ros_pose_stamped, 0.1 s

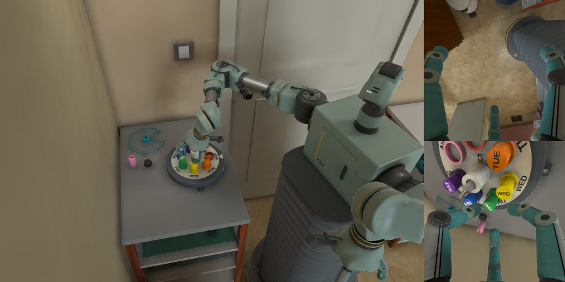R 435 -384 962, 21 -33 -92, 69 72 -9, 47, tips 0 -32 146, 27 16 146, -27 16 146. L 337 302 1220, 0 0 -100, 0 -100 0, 142, tips 0 82 147, 71 -41 147, -71 -41 147. Base. Camera 725 472 1930, -29 -64 -71, -91 41 0
right_pose: {position: {x: 0.4353, y: -0.3844, z: 0.9617}, orientation: {x: 0.359, y: 0.912, z: -0.115, w: 0.160}}
right_gripper: {position: 0.0474}
right_thumb: {thumb_x: 0.0000, thumb_y: -0.0320, thumb_z: 0.1463}
right_index: {index_x: 0.0273, index_y: 0.0160, index_z: 0.1464}
right_middle: {middle_x: -0.0272, middle_y: 0.0157, middle_z: 0.1463}
left_pose: {position: {x: 0.3371, y: 0.3017, z: 1.2199}, orientation: {x: 1.000, y: 0.001, z: -0.001, w: 0.001}}
left_gripper: {position: 0.1421}
left_thumb: {thumb_x: 0.0000, thumb_y: 0.0820, thumb_z: 0.1466}
left_index: {index_x: 0.0711, index_y: -0.0410, index_z: 0.1465}
left_middle: {middle_x: -0.0711, middle_y: -0.0410, middle_z: 0.1465}
base: {forward: 0.0000, left: 0.0000, turn_left: 0.000}

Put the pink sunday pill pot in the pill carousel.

right_pose: {position: {x: 0.4767, y: -0.4174, z: 0.9793}, orientation: {x: 0.414, y: 0.891, z: -0.039, w: 0.180}}
right_gripper: {position: 0.0477}
right_thumb: {thumb_x: 0.0000, thumb_y: -0.0316, thumb_z: 0.1464}
right_index: {index_x: 0.0267, index_y: 0.0156, index_z: 0.1460}
right_middle: {middle_x: -0.0271, middle_y: 0.0153, middle_z: 0.1464}
left_pose: {position: {x: 0.3374, y: 0.3016, z: 1.2199}, orientation: {x: 1.000, y: 0.001, z: -0.001, w: 0.000}}
base: {forward: 0.0000, left: 0.0001, turn_left: 0.000}
